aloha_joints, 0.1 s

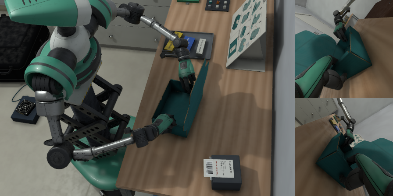R joints 16 40 -18 108 82 -55 -71, 486 -122 45, 40 27 -88, 11 94 33, 15, tips 15 36 122, 23 66 126, 8 66 126, -10 43 56, -22 42 51. L joints 33 51 -41 100 96 -42 -73, 514 128 32, 37 -26 -89, -12 94 -32, 3, tips 17 -48 118, 22 -64 125, 8 -69 126, -10 -42 55, -22 -42 51. Torso joints 250. Base. Camera 744 -859 1290, -26 56 -79, 95 29 -11
[0.579, 0.885, -0.709, 1.742, 1.681, -0.742, -1.271, 0.03, 0.017, -0.048, 0.118, 0.022, -0.064, 0.125, 0.008, -0.069, 0.126, -0.010, -0.042, 0.055, -0.022, -0.042, 0.051, 0.279, 0.696, -0.323, 1.889, 1.430, -0.951, -1.239, 0.15, 0.015, 0.036, 0.122, 0.023, 0.066, 0.126, 0.008, 0.066, 0.126, -0.010, 0.043, 0.056, -0.022, 0.042, 0.051, 0.250, 0.000, 0.000, 0.000]

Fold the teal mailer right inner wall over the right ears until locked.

[0.580, 0.890, -0.712, 1.740, 1.669, -0.740, -1.261, 0.00, 0.025, -0.071, 0.103, 0.020, -0.045, 0.118, 0.005, -0.044, 0.114, -0.011, -0.043, 0.056, -0.022, -0.042, 0.051, 0.240, 0.680, -0.271, 1.857, 1.538, -0.943, -1.333, 0.01, 0.018, 0.064, 0.107, 0.020, 0.044, 0.116, 0.005, 0.043, 0.114, -0.010, 0.044, 0.055, -0.022, 0.042, 0.051, 0.249, 0.000, 0.000, 0.000]
